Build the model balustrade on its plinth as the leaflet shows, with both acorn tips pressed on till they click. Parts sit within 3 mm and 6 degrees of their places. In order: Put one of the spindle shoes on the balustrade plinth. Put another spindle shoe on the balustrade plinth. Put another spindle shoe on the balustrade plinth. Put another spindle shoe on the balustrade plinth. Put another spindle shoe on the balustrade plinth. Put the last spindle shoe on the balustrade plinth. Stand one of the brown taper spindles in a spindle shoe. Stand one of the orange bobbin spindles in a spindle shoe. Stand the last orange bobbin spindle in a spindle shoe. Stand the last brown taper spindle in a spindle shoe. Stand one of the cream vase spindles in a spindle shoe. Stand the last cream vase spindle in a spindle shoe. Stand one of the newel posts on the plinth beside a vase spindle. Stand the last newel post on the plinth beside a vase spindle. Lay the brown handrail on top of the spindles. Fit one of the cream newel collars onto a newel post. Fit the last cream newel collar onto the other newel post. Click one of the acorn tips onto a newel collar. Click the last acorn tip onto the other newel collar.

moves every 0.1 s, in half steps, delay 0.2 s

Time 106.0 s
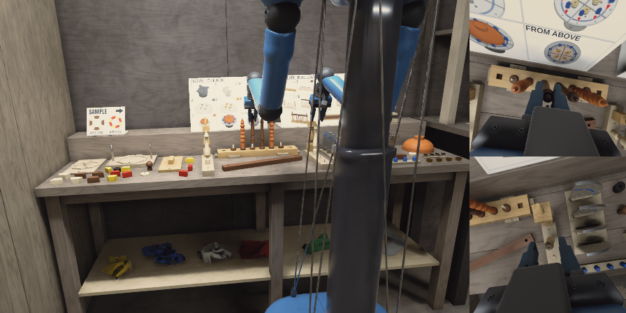C516 R600570644496592540600500508039e638553559 L522573673496591541600500509020e534545575

hold
L502502499
L501506497501500502500
L501510497
L499510498
L500510500
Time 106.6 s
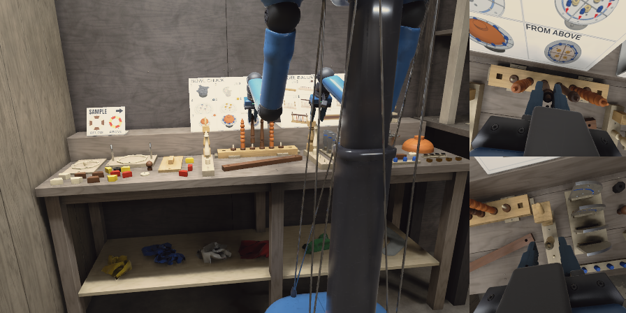C516 R600570644496592540600500508039e638553559 L522574673496591541600501509020e534546574

L500510500
L500510500
L500510500
L502508499
L502508499
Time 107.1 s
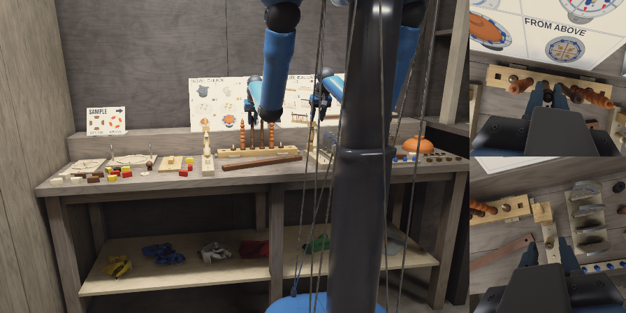C516 R600570644496592540600500508039e638553559 L522577673496591541600501509020e534546573

L500510500
L500510500
L499508498
hold
hold
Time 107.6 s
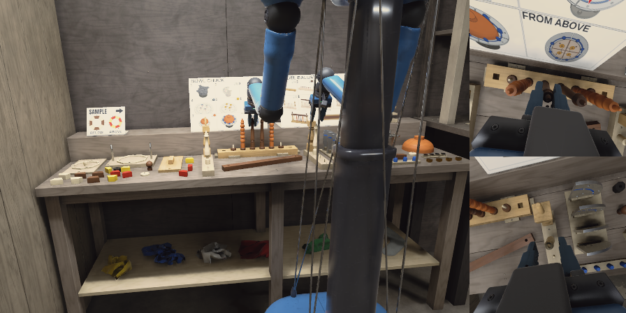C516 R600570643496592540600500508039e638553559 L522579673496591541600501509020e535547572

hold
L500502500498500501513
L500500500
hold
hold
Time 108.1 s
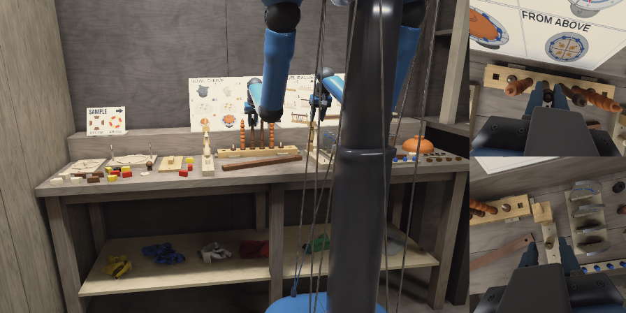C516 R600570643496592540600500508039e638553559 L522579673496591541600501509020e535547572

hold
hold
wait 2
R499518503 L500484500
R499538503502500499500 L501466497
R501548502 L498454489
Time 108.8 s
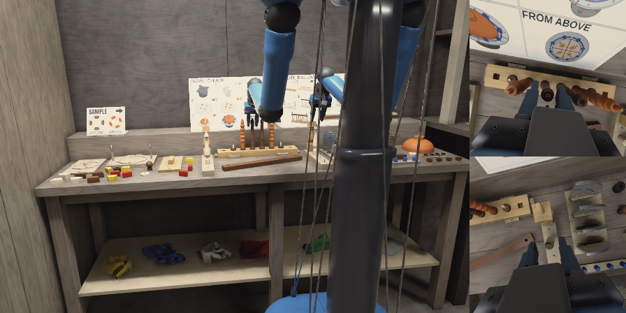C516 R600570643496592540600500508039e638553559 L522580673495591541600501509033e535547572

R500548500 L492448477
R500540500 L475452454
R499530498501498502461 L457462437499500498506
R499516498 L443476430
R499508498 L435488428
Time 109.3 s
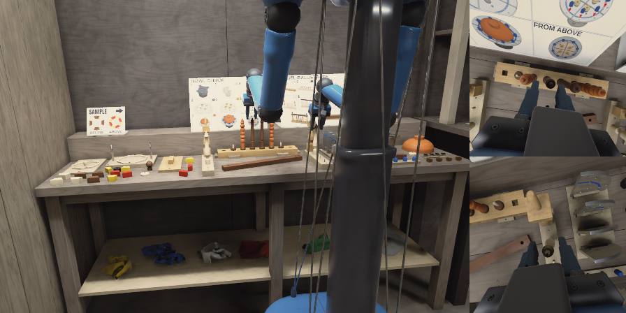C516 R600582644497591540600500508039e640554556 L520568667495591541600501509033e534547571

L430498428
L427504431
L425508432
L425510434
L426510436
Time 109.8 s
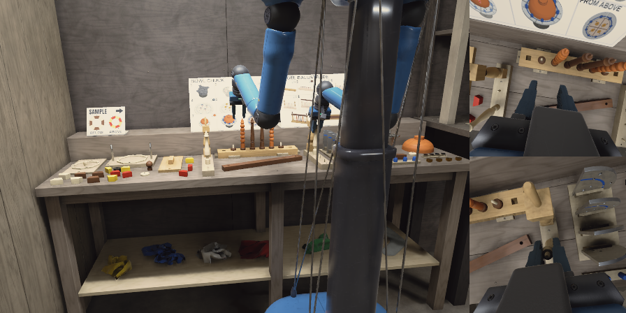C516 R599584644496591541600500509020e641554554 L502565648496591541600500508039e530551560

L426512436
L425512434
L426514433
L431512437499498498500
L437508443
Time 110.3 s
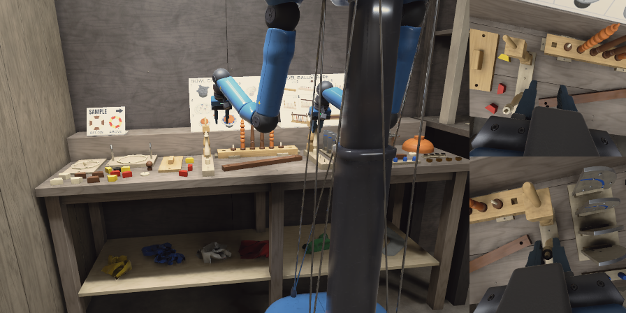C516 R599584644496591541600500509019e641554554 L481568630496591541600500508039e527552551

L452504455
L468502468
L486502485
L498500497
hold
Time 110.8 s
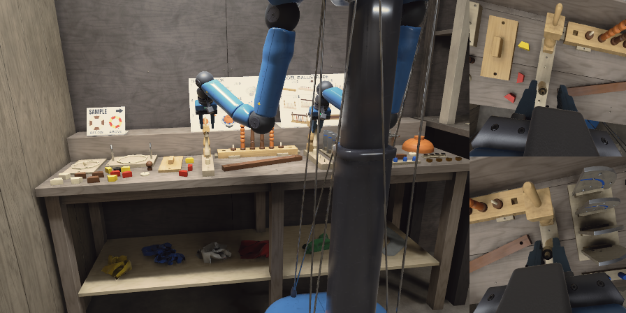C516 R599584644496591541600500509019e641554554 L466570616497591541600499509039e524552548

hold
R500482500
R498466501 L499500498
R493456504
R483452514
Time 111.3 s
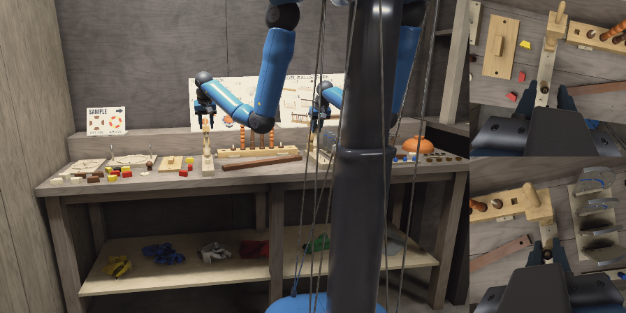C516 R599583644496591541600500509019e641554555 L466570616497591540600499509039e524552548

R460458530
R439470549
R424482559
R417490563
R416496566
